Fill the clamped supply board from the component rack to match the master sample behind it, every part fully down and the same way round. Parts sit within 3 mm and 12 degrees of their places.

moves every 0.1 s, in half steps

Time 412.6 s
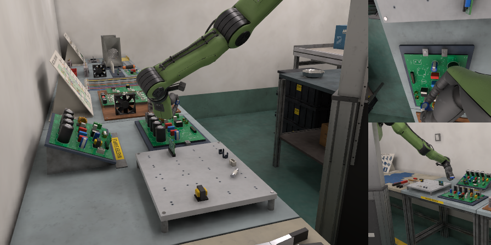C519 R494577528532502595486599503005t517533624i518560626m506545562r490543556e538515502

R499500502500498496500t504520493
R498500504498494490500
R500502504496490483500
R504502506497484477500
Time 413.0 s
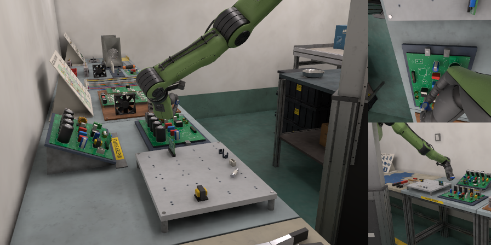C519 R494577529528501596492600501005t518533624i518560626m506545562r490543556e538514501

R507504510496480474500
R508506512495478472500
R507508510495480472500
R509508510497480472500
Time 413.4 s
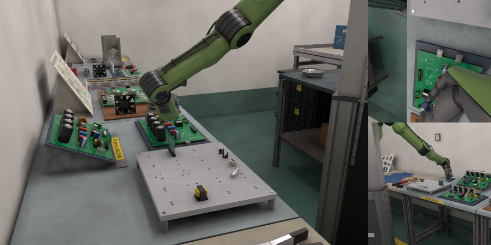C519 R494578531514500599512599498005t518533624i518560626m506545562r490543556e539515502

R508508512497480472500
R508508512496480470500
R507506510495480472500
R506506511497480472500
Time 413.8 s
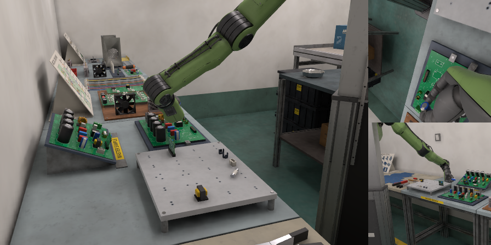C519 R495580533499501600533594499005t518533624i518560626m506545562r490543556e541517503

R506506511497480472500
R506506511496480470500
R506506511496480470500
R506506511498482471500
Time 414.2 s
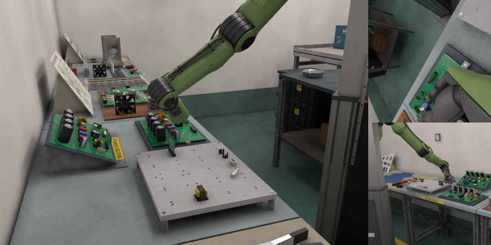C519 R496581536485506599552585503005t518533624i518560626m506545562r490543556e542518505

R506508511497482472500
R506508511495482472500
R507508510496480470500
R507508510496482470500
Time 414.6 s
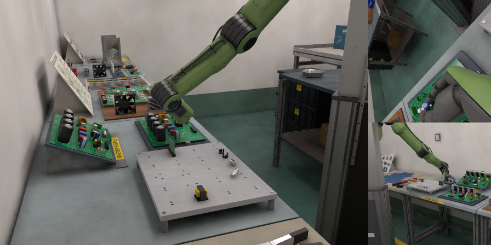C519 R496583538474513596568573509005t518533624i518560626m506545562r490543556e544519506

R506510511496482470500
R503508512495482472500
R505508513496482470500
R505506513496482470500
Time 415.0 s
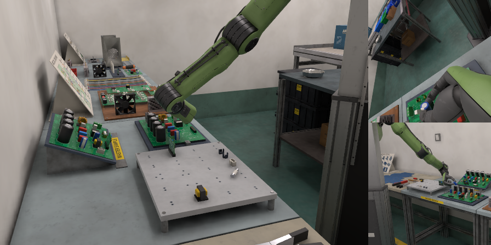C519 R497586540466522591581557516005t518533624i518560626m506545562r490543556e545520507

R505506513496482470500
R505508513496482470500
R505508513496484470500
R504506515496484470500
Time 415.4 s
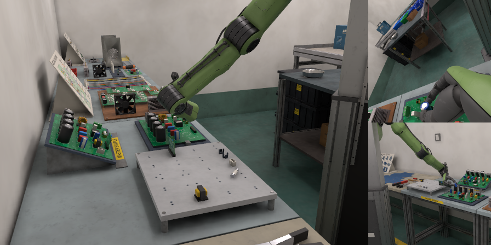C519 R498588543461533586589539526005t518533624i518560626m506545562r490543556e546521509

R503506514496482470500
R505506513496482470500
R506506511496484470500
R505506513495484472500
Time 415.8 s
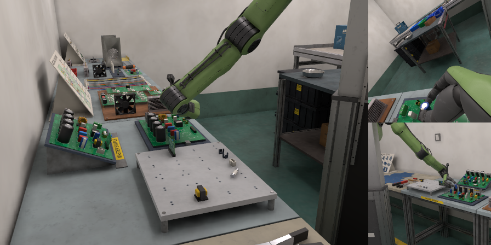C519 R498590546459545579591519536005t518533624i518560626m506545562r490543556e547521511

R503506512497484472500
R504506511496486474500
R503504508497490481500
R502502505499492487500
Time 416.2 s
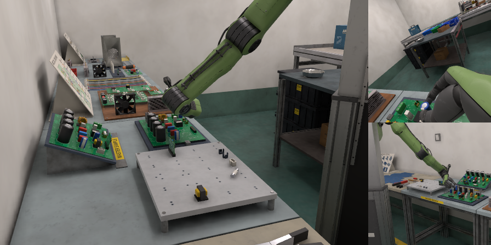C519 R499591548460554574589504545005t518533624i518560626m506545562r490543556e548521512

R501500503499494493500
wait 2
R500500500500500500500
hold
R501502498
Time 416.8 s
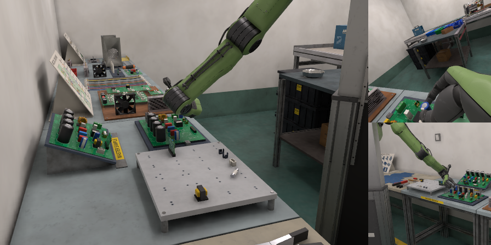C519 R499591548460556573588501547005t518533624i518560626m506545562r490543556e549521513

R501504498499500497500
R503510499497500497500
R503514499497500497500
R503516499495502496500
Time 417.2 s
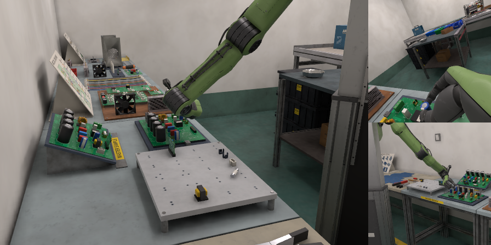C519 R500593548461558572588501547005t518533624i518560626m506545562r490543556e548521512

R501512498495502496500
R501508498497502497500
R501506498496502498500
R501504498498502499500
